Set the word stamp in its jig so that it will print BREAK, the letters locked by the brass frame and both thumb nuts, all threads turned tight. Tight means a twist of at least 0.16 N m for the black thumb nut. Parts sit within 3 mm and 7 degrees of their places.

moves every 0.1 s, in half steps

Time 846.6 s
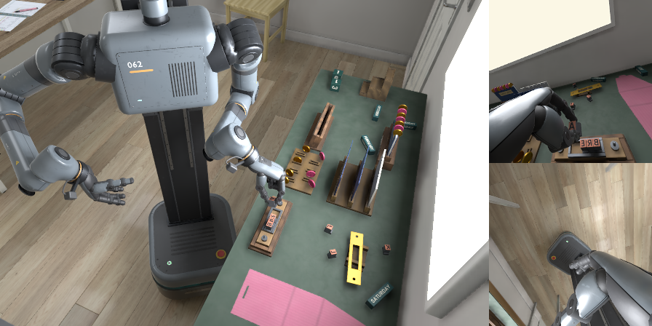C548 R414709413587540528456589511096t517487622i529606623m506607625r482607621e326661464 L522712412511594469401512502003t516468623i525441625m506455563r486458556e501692514

hold
hold
hold
L492498492500504500500
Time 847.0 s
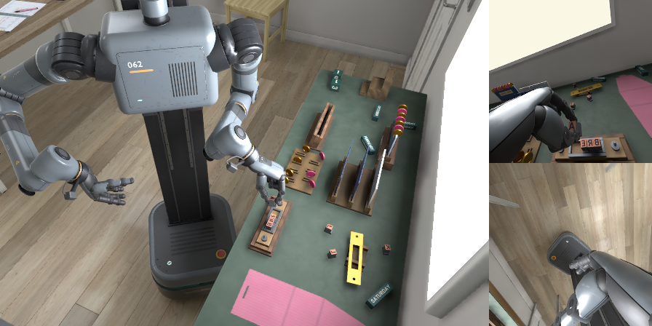C548 R414709413587540528456589511096t517487622i529606623m506607625r482607621e326661464 L522712412511594469401512503003t516468623i525441625m506455563r486458556e501691514

L484496483502506500500
L481500478500506500500
L481504480498508500500
L489502488
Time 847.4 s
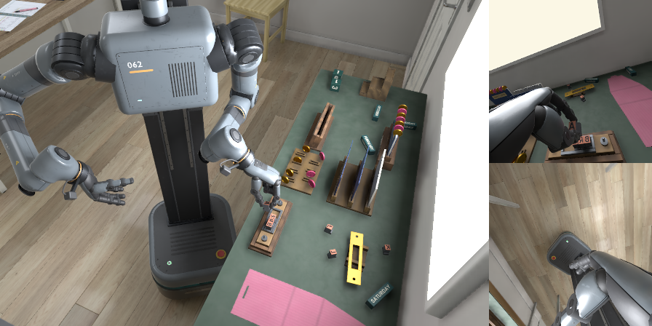C548 R414709413587540528456589511096t517487622i529606623m506607625r482607621e326661464 L518712408509594468401512508003t516468623i525441625m506455563r486458556e501693511

L497500497
hold
Li499515494
B500500502
B500500512
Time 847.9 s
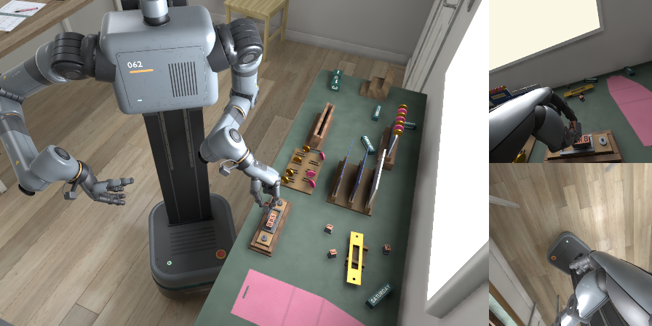C548 R414709413587540528456589511096t517487622i529606623m506607625r482607621e326661464 L518712407509594468401512508003t517468623i525441625m506455563r486458556e501693511

B500500529
R502500500 B500500546
L502500502 B500500552
B500500547
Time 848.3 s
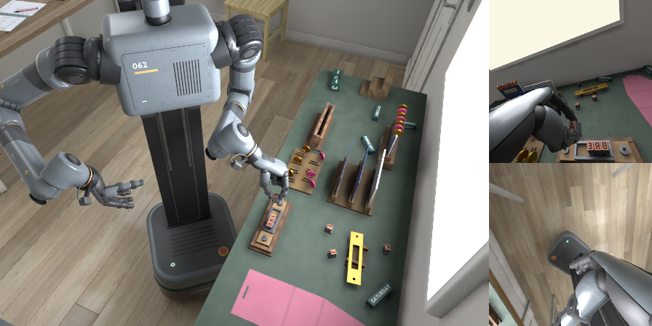C548 R422709410583540538455589506096t517487622i529606623m506607625r482607621e329661451 L527712417513594469401512496003t517468623i525441625m506455563r486458556e497693518

B500500531
B500500512
L498498498
L498500498
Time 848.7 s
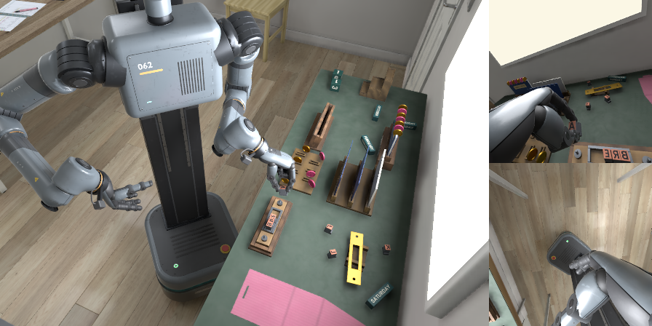C548 R427709409581540543455589503096t517487622i529606623m506607625r482607621e331661444 L530712423515594470401512490003t517468623i525441625m506455563r486458556e495693521

hold
hold
hold
hold
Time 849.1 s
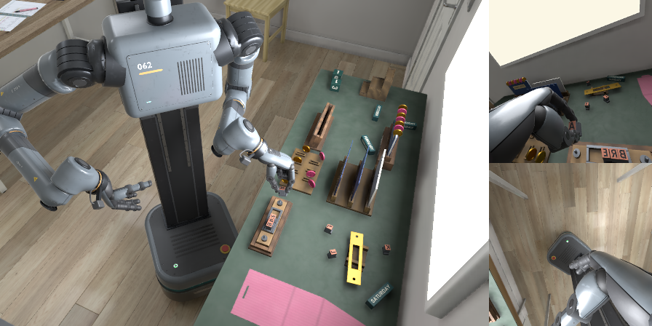C548 R427709409581540543455589503096t517487622i529606623m506607625r482607621e331661445 L530712422515594470401512491003t517468623i525441625m506455563r486458556e495693521

L506498509500496500500
L513496520502494502500
L516498525502492500500
L516502523500492498500
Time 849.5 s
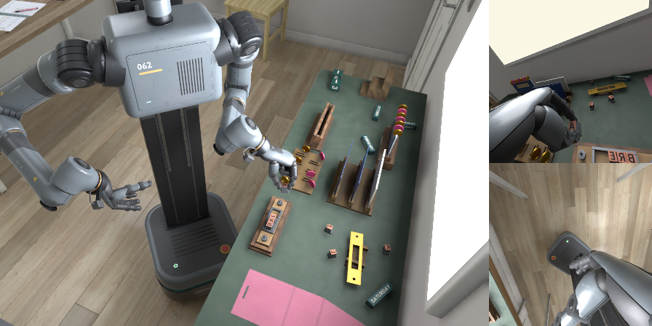C548 R427709409581540543455589503096t517487622i529606623m506607625r482607621e331661445 L532711425516595471402512487003t517468623i525441625m506455563r486458556e494692522

L509502514
hold
L500500500
hold
B500500499
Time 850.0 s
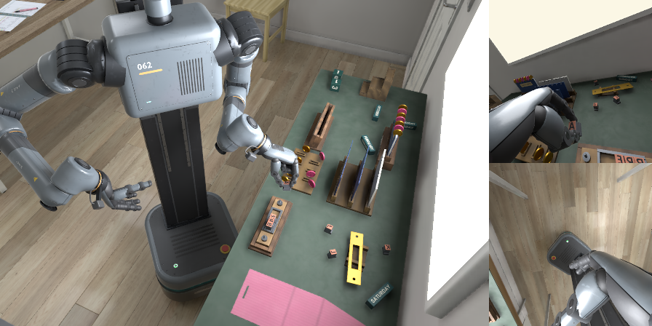C548 R427709409581540543455589503096t517487622i529606623m506607625r482607621e331661445 L534712427517594471402513485003t517468623i525441625m506455563r486458556e494691524

B500500489
B500500471
R498500500 B500500453
L498500498 B500500447
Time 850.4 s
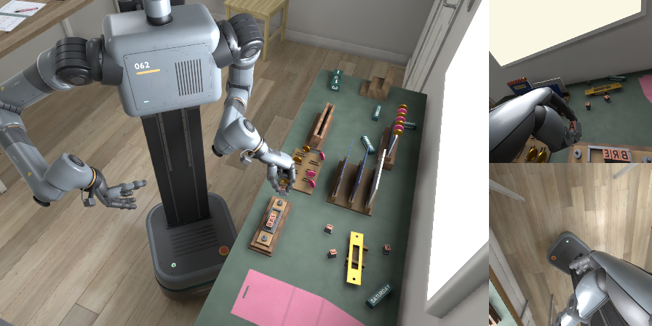C548 R421709410584540537455589507096t517487622i529606623m506607625r482607621e328661453 L529712420514594470401513492003t517468623i525441625m506455563r486458556e497691520

B500500453
B500500469
B500500488
R504500499 L502500502
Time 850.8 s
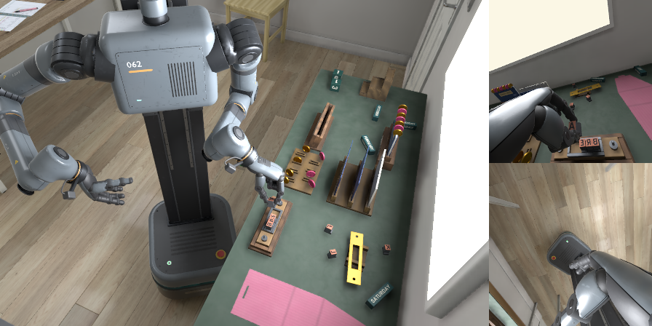C548 R413709413588540528456589511096t517487622i529606623m506607625r482607621e326661465 L521712411511594469401513503003t517468623i525441625m506455563r486458556e500692514

L502500502
hold
hold
hold
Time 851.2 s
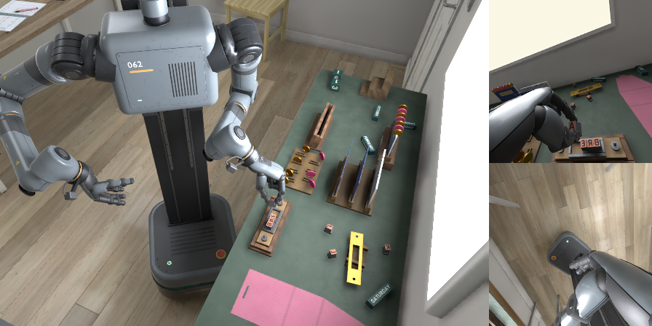C548 R414709413587540528456589511096t517487622i529606623m506607625r482607621e326661464 L522712412511594469401513502003t517468623i525441625m506455563r486458556e500691514

hold
L492498492500504500500e508504490
L484496483500506502500e516508482
L481500480500508502500e514508480
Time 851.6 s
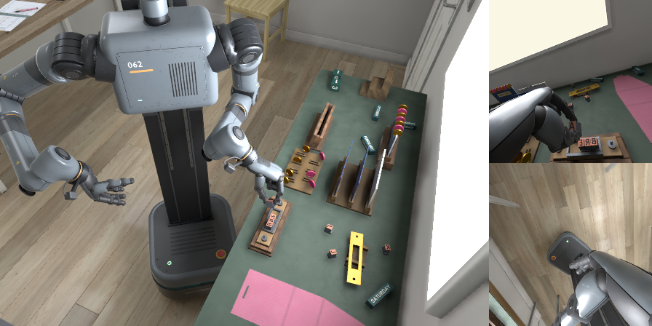C548 R414709413587540528456589511096t517487622i529606623m506607625r482607621e326661464 L520711410510594469401512504003t517468623i525441625m506455563r486458556e502692512

L481502480498508500500
L489502488
hold
hold
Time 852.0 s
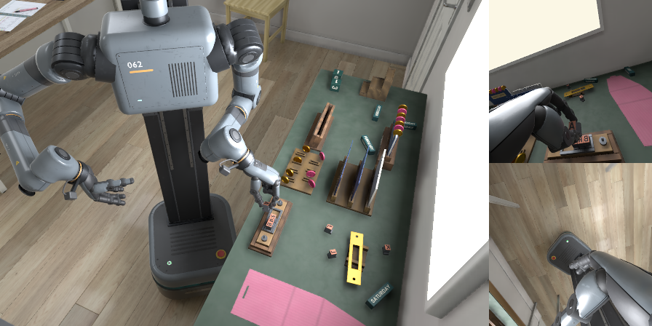C548 R414709413587540528456589511096t517487622i529606623m506607625r482607621e326661464 L518712408509594468401512508003t517468623i525441625m506455563r486458556e502693511

L500500500
B500500501
B500500511
B500500529
R502500500 B500500546
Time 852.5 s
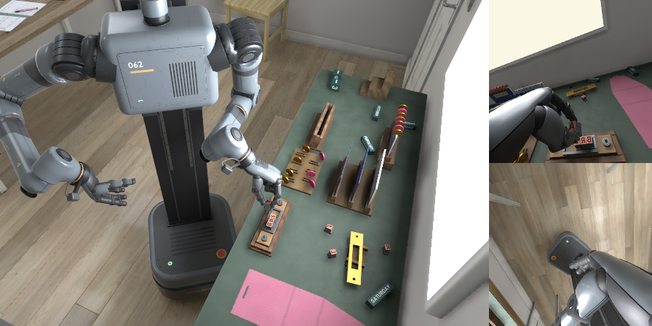C548 R416709412586540531456589510096t517487622i529606623m506607625r482607621e327661460 L520712410510594468401512504003t517468623i525441625m506455563r486458556e501693513

L504500501 B500500552
B500500547
L500500500 B500500532
hold
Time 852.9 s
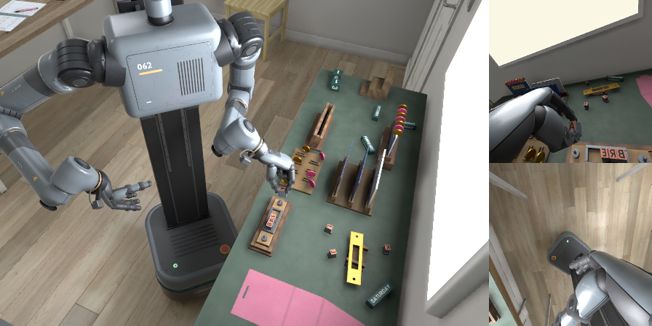C548 R427709409581540543454589503096t517487622i529606623m506607625r482607621e331661444 L531712422514594470401512490003t517468623i525441625m506455563r486458556e497693521

R496500501
L498498498
hold
hold
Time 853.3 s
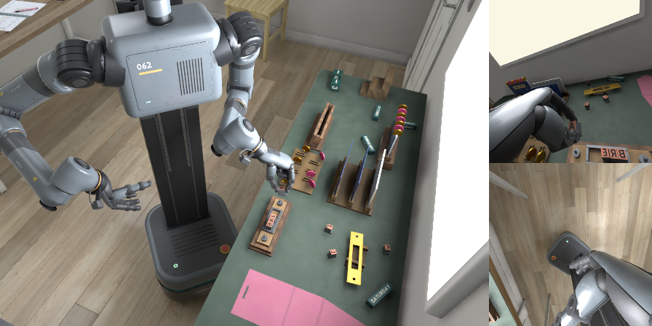C548 R426709409581540543455589503096t517487622i529606623m506607625r482607621e331661445 L530712422514594470401512491003t517468623i525441625m506455563r486458556e497693521

hold
hold
L500500502
L507498511502496500500
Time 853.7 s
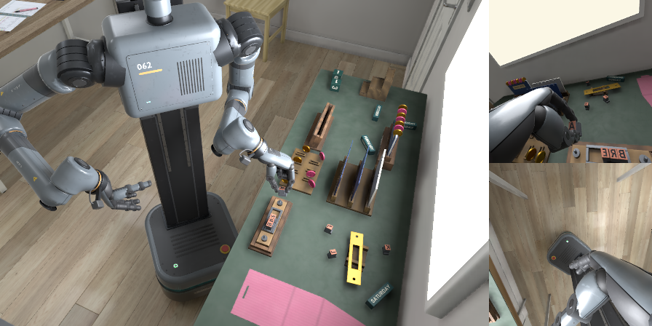C548 R426709409581540543455589503096t517487622i529606623m506607625r482607621e331661445 L530712422515594470401512490003t517468623i525441625m506455563r486458556e497693521

L513496520502494500500
L516498523500492500500
L516504523500492500500
L509502514
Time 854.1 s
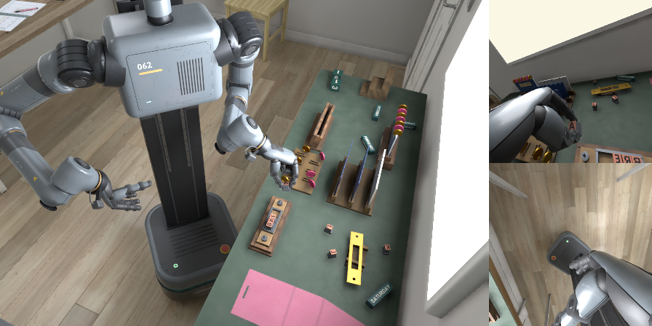C548 R427709409581540543455589503096t517487622i529606623m506607625r482607621e331661445 L533712427516594471402512485003t517468623i525441625m506455563r486458556e496692523

L503500505
hold
hold
B500500498
B500500488
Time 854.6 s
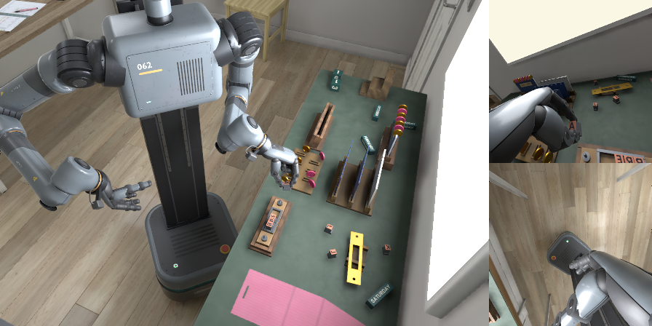C548 R426709409581540542455589504096t517487622i529606623m506607625r482607621e331661445 L533712427516594471402512485003t517468623i525441625m506455563r486458556e496691524

B500500471
R498500500 L498500498 B500500454
B500500448
B500500453
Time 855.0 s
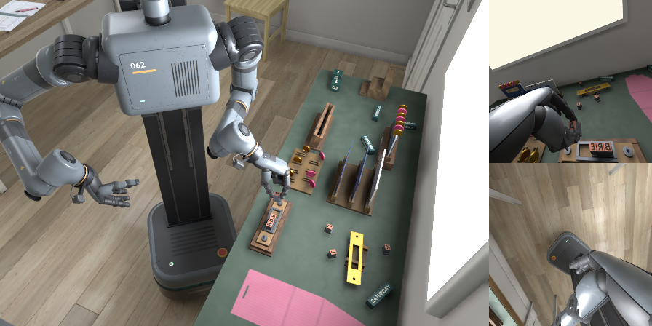C548 R416709412586540531456589510096t517487622i529606623m506607625r482607621e327661458 L524712415512594469401512499003t517468623i525441625m506455563r486458556e500692517

B500500469
B500500488
R504500499 L504500501
hold
